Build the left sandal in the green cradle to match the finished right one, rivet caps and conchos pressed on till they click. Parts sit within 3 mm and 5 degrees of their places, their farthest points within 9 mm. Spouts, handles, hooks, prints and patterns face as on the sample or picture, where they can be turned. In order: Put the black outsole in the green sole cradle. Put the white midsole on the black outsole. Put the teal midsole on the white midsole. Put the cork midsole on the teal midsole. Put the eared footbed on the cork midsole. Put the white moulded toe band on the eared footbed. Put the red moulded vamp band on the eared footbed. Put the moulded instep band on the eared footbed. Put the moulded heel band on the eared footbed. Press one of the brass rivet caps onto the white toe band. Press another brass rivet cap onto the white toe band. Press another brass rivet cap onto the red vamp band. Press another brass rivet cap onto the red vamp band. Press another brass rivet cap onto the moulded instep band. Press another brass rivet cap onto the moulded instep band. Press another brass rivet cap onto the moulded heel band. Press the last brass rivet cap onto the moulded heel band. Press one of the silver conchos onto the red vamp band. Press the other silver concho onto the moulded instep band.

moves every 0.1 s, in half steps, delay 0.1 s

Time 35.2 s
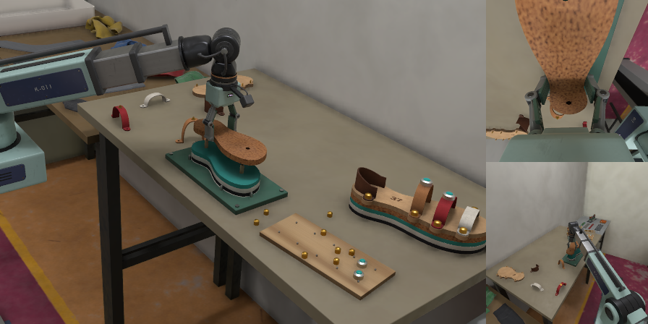C529 R498672601500600501424500435062e475622604

hold
R500510496
R500502500
R500500502500500500500
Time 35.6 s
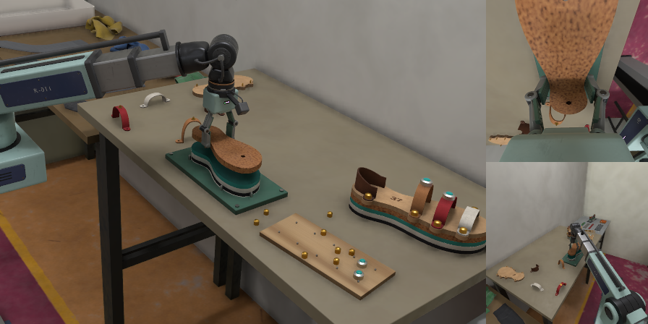C529 R498674599500600500421500439062e473624600

hold
R500500500
R500506500
R500510500
R500516500
R500518500
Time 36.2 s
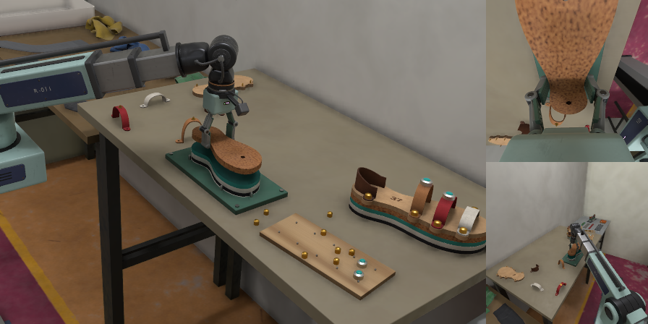C529 R498675599500600500421500439062e473625601

R500522500
R500524500
R500526500
R500528500
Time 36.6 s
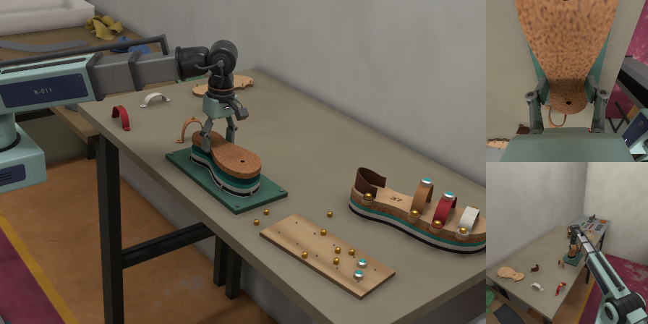C529 R497678599500600500421500439062e473628601

R500526500
R500522500
hold
hold
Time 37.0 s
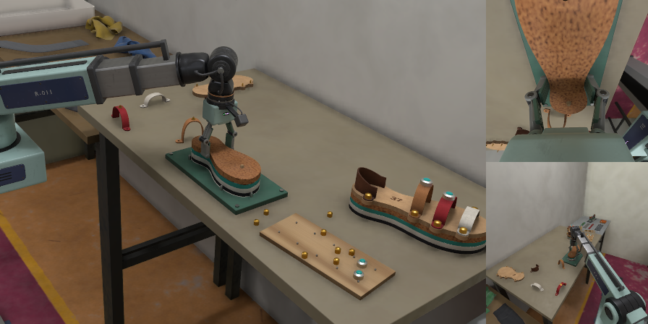C529 R498682599499600500421500439062e473631600

R500508500500502500500
hold
hold
R500504500
R500500500500500500511
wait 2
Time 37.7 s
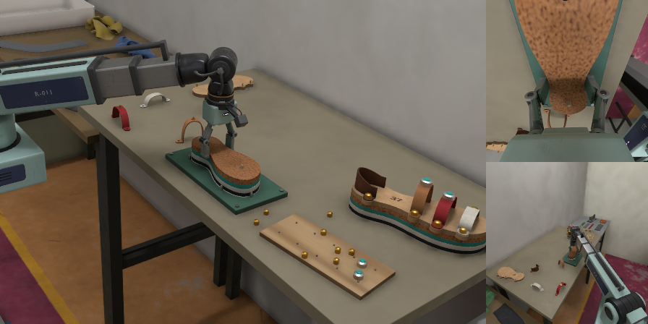C529 R498682599500600500420500440068e473631600

hold
R500496500
R500486500
R500472506500498500500
R498464532500490500500
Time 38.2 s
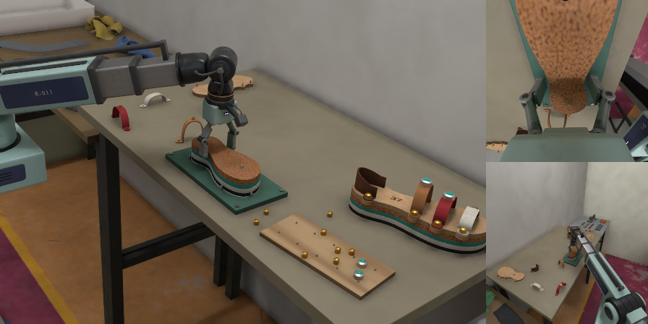C529 R497681599500600500420500440073e473630600

R497462564500478500500
R493472600500464500500
R493484622500456500500
R494494634500450500500
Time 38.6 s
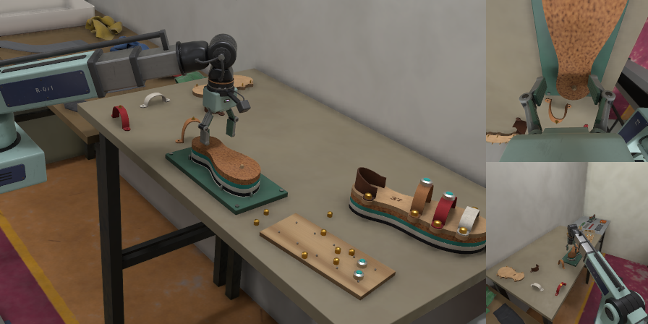C529 R497676605500600500425500434073e473625608

R494500638500450500500
R492504638502450500500
R492506638502450500500
R492506638502448500500
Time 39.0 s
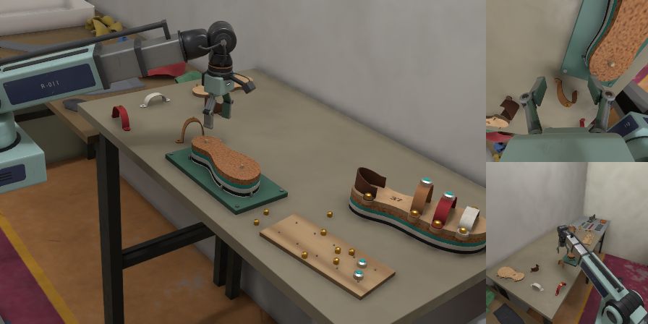C529 R496675631500600499450499413073e472625627

R494506640500448500500
R494508640500450500500
R494510640502450500500
R492510638502450500500
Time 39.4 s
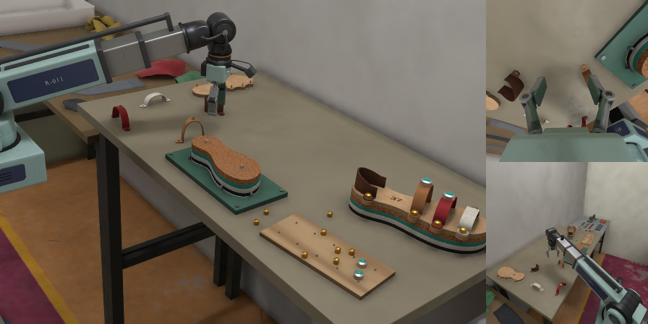C529 R495676655500600499479499402073e471625648

R492510638502450500500
R492510638502450500500
R494512638502450500500
R494512638500450500500
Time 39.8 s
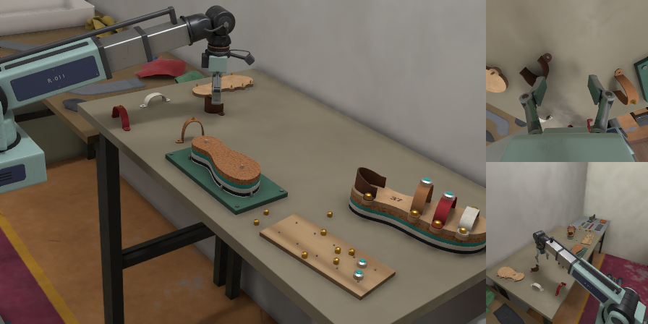C529 R493678678500600500509500400073e471627668

R494514638500450500500
R492514640500450500500
R492516638502450502500
R492518638502450502500
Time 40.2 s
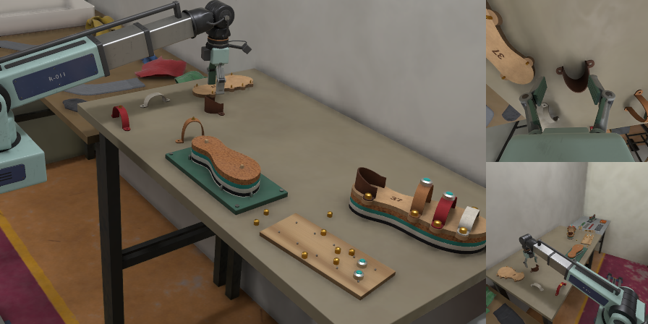C529 R492680699500600499534499406073e471628689

R494522634502452500500
R493524622502456500500
R495526602500462500500
R497524572500474500500
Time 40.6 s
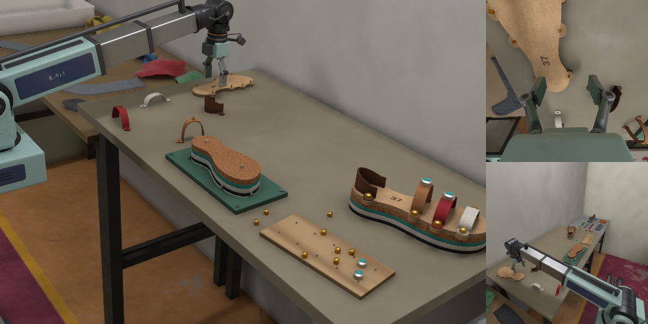C529 R491684725500600500562500422073e472631710

R499522544500484500500
R498516520502492500500
hold
hold
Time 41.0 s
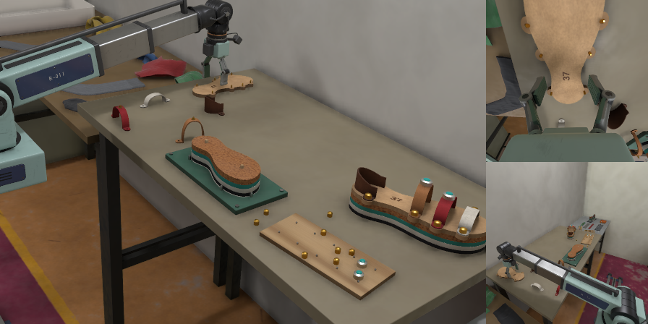C529 R490688735500600499572500431073e472634719

R500500500
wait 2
R500508500
R498516500
R498526500
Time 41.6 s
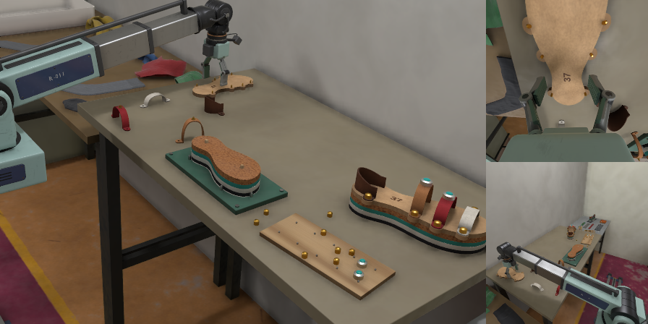C529 R490688735500600500572500431073e472635719

R500528500
R500526500
R500520500
hold
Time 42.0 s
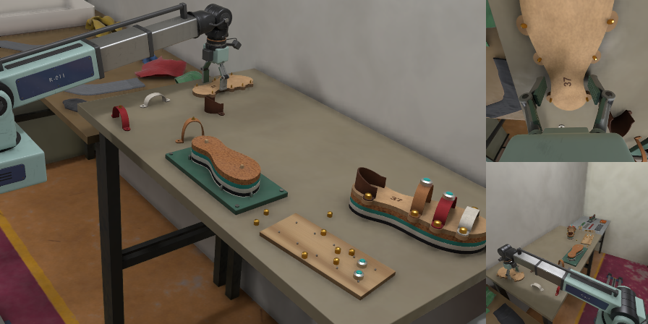C529 R490692735500600500572500431073e472639719

R500504500
hold
R500500500500500500460
R500500500500500500460
R500500500500500500460
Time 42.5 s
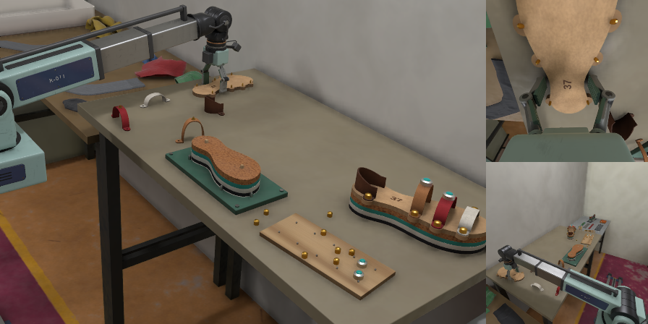C529 R490694735500600500572500431073e471640719

R500500500500500500460
R500500500500500500490
R500500500500500500490
R500500500500500500490
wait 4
R500488498
R500472494500502500500
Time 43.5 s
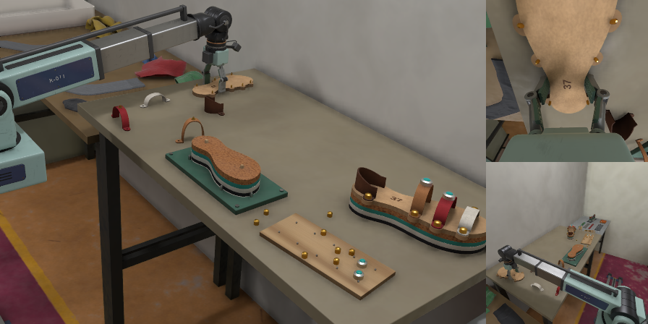C529 R490694735500600500572500431063e471640719

R502448476500508500500
R503432454500518500500
R505428422500528500500
R505436400500536500500
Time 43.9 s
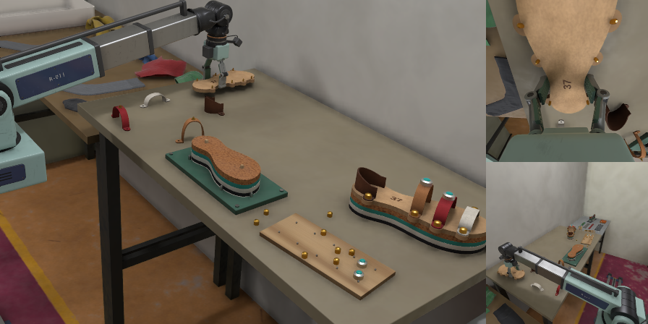C529 R490687732500600500569500428063e472634716

R505448382500542500500
R507460376500546500500
R507468372498546500500
R506474370498546500500
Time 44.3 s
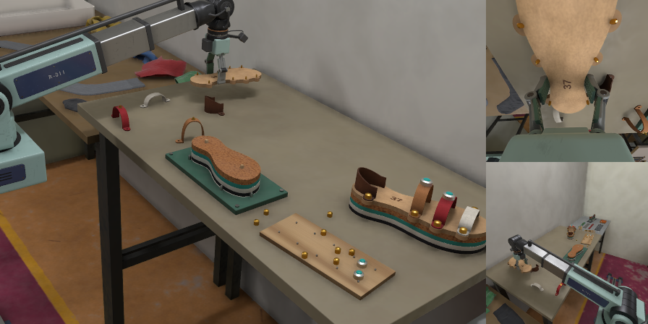C529 R491678716499600500554501416063e472626699

R506478370498546498500
R506480370500548498500
R506482370500548500500
R506486370500548500500
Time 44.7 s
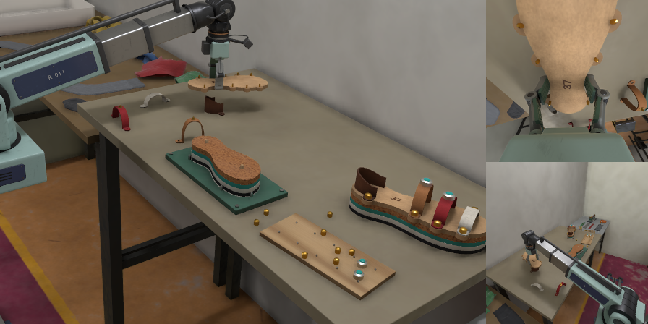C529 R492673691500600500525500403063e471622679

R508486370498548500500
R506488368498548500500
R506488368498548500500
R506490368500546500500
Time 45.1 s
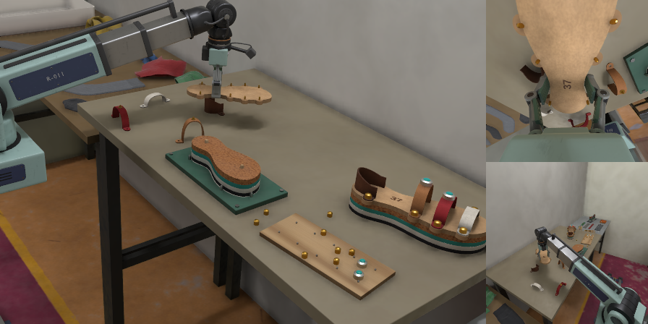C529 R494671672500600500500500400063e472621660

R507492370500546498500
R506492370498548498500
R506494368498548500500
R508496368498548500500
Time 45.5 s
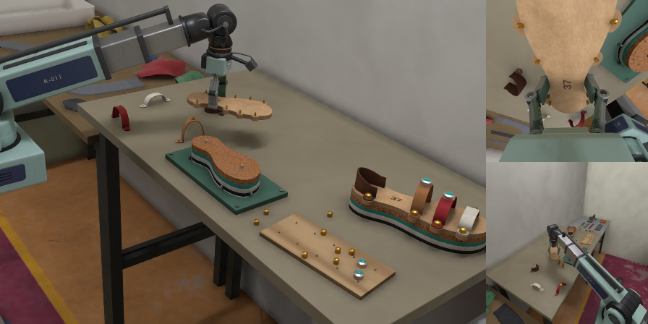C529 R495669646500600501468501405063e472620640

R508498368500548500500
R506500368498548500500
R506504370498548500500
R507508374498546500500
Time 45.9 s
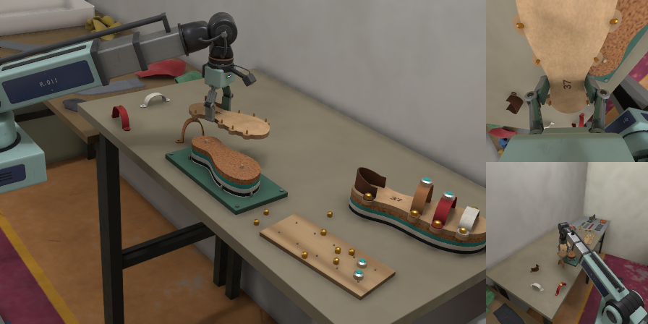C529 R496669624500600501443500418063e472619621

R507516388498540500500
R505520406498532500500
R503524438498522500500
R502524464500514498500
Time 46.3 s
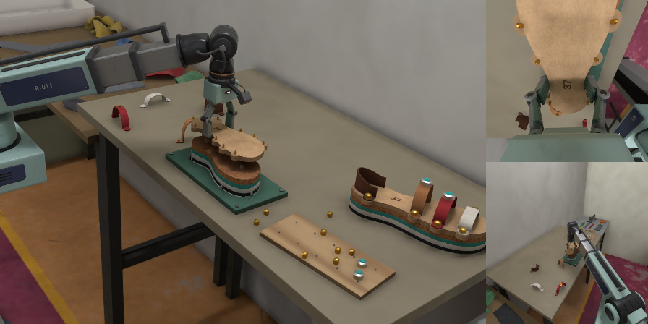C529 R497671604499600500424500435063e474621604

hold
R500508496
hold
R500500500
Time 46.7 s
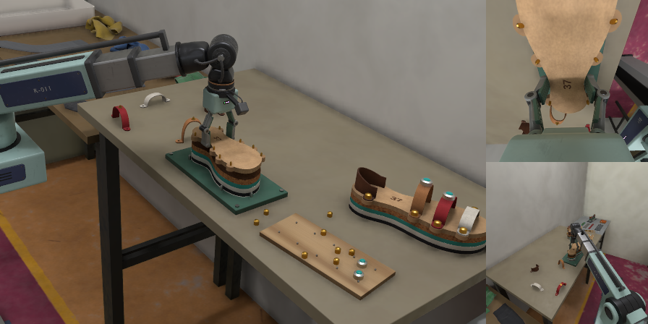C529 R498674599500600501420500440063e473624600

hold
R500500500498500500500
R500504500
R500508500498498500500
R498512500
R498514498
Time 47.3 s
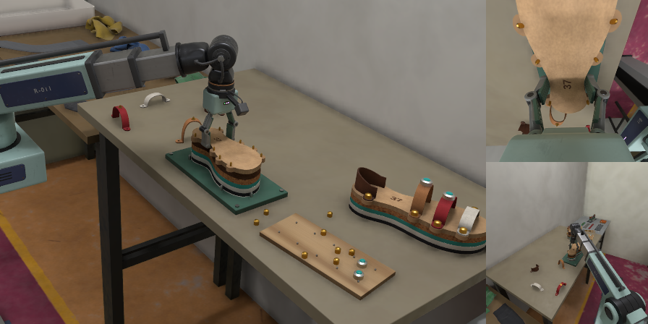C529 R498675599500600500420500440063e473625601

R500516498
R500518498
R500516500
R500514500
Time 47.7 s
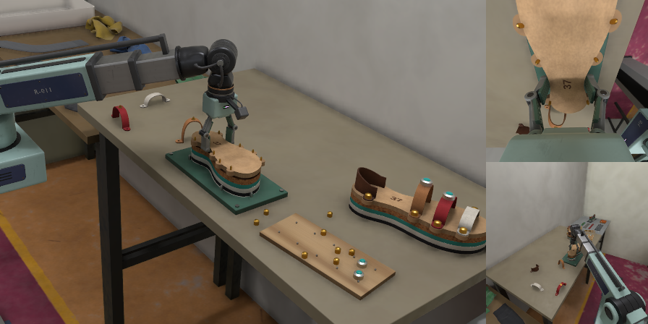C529 R497678599500600500421500439063e473627600

hold
hold
R500512498
R500516498
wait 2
R500520500
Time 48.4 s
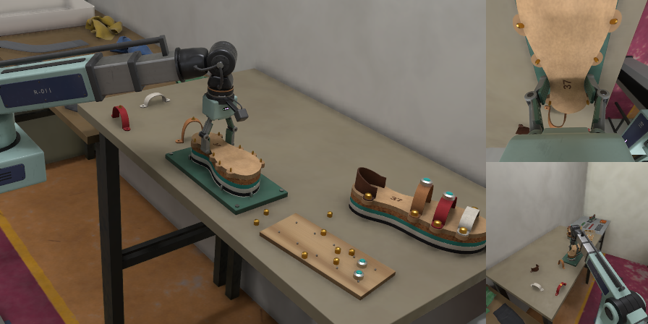C529 R497679599500600500421500439063e473628600

R500524498
hold
hold
R500512498
R500498498500502502511
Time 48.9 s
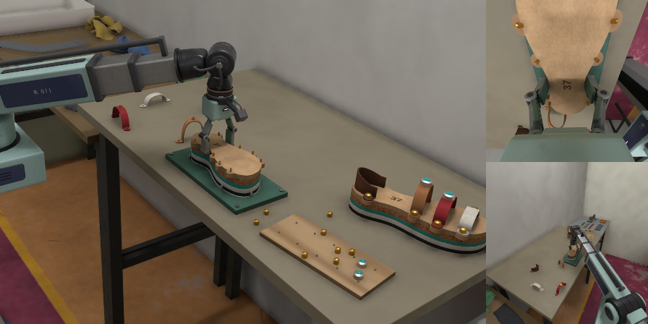C529 R497679599501600500421500439063e473628601

R500496498
hold
R500496500500500502500
R500496502
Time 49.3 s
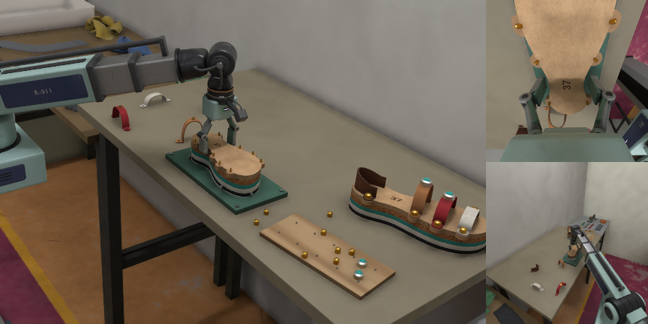C529 R497679598500600500420500440074e473628600

R500486502
R498474504500498500500
R490458518500492500500
R480450540500482500500
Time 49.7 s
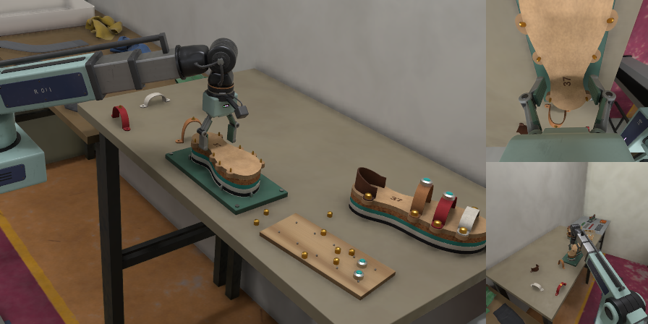C529 R497676599500600500421500439074e473626600

R463456570500468500500
R451468595500456500462
R441484611500448500500
R439492615500446500500
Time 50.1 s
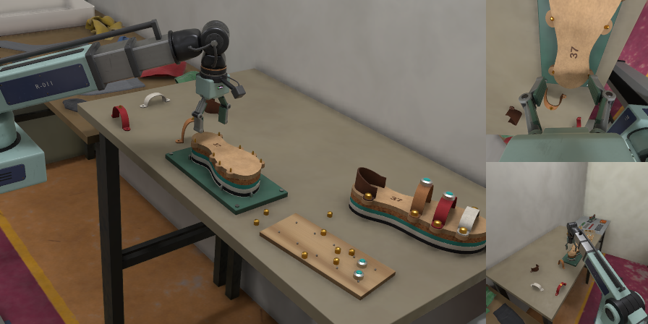C529 R491669611500600499434500425074e468620609

R439500617500444500500
R439502617500444500500
R439504617502446502500
R439506615502446502500
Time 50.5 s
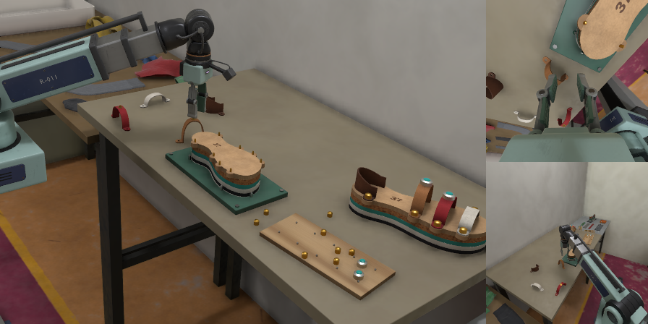C529 R481668631500600499462499407036e458620626

R439508615502446502500
R441510617502446500500
R439510617502446500500
R439512617502446500500
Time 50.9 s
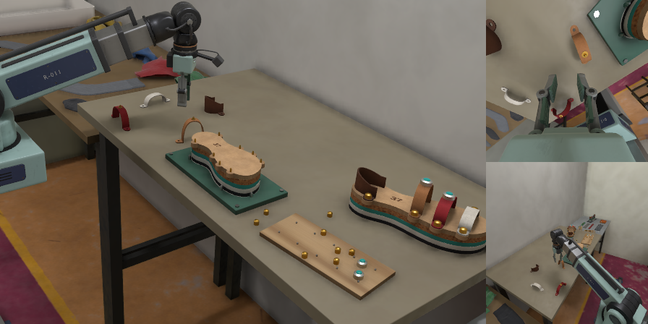C529 R470670651500600499493499400036e449621642

R439512615500446502500
R441514615500446502500
R441516615502446502500
R441518615502446500500
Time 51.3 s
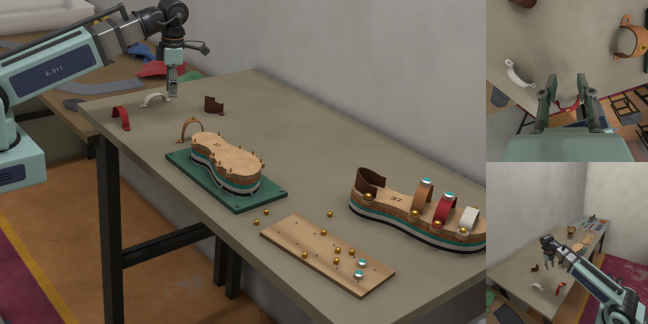C529 R460672671500600499525499403036e440623658

R441522613502446500500
R443528611502448500500
R451534597502456502500
R459536576502464502500
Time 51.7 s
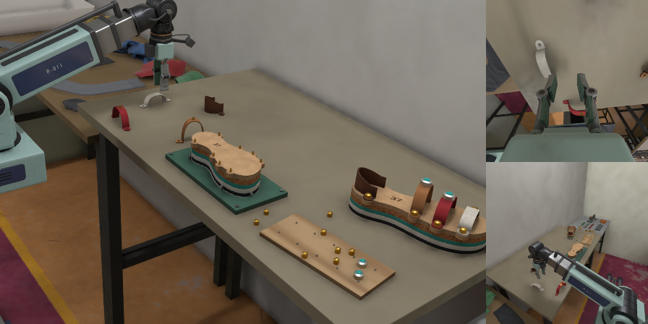C529 R450676690500600499554499416036e432626674

R475534550502476500500
R486530528
R494518512500494500500
hold
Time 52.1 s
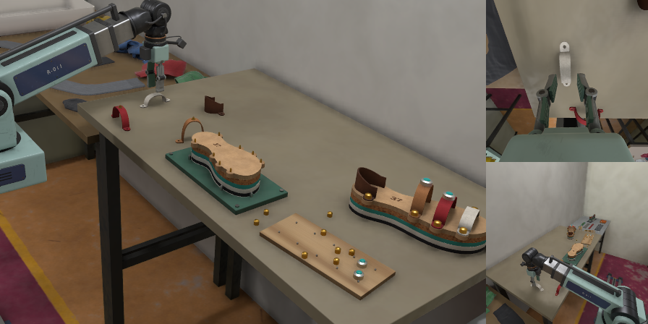C529 R446682699500600500565500424036e428631682

hold
hold
R500510498502502500500
R500520500
R500530500
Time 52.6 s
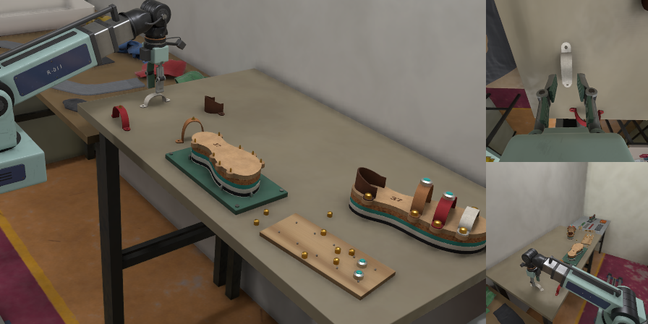C529 R445682699500600499566500425036e427632683

R500532500
R500528500
R500522500
R500512500
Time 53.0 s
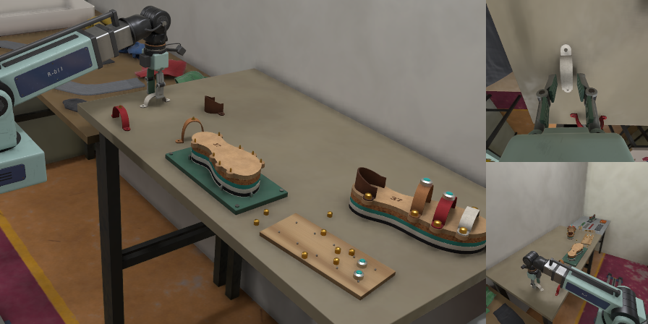C529 R445687699500600500565500424036e427636682

hold
hold
R500500500500500500479
hold
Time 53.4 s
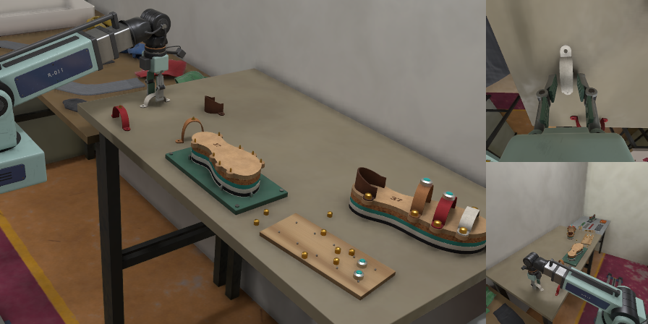C529 R445689699500600500565500424036e427637682

hold
hold
hold
hold
R500500500500500500493
